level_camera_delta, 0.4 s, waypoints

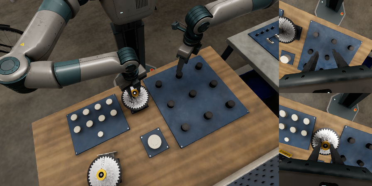R -65 652 315, 0 100 0, 83 0 56, 39. L 181 597 428, 0 100 -1, 58 0 82, 61. Base. Camera 799, -5 90 43, 100 6 0

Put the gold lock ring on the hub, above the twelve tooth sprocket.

R500500499500608499490 L500500500500500501500 B500501500
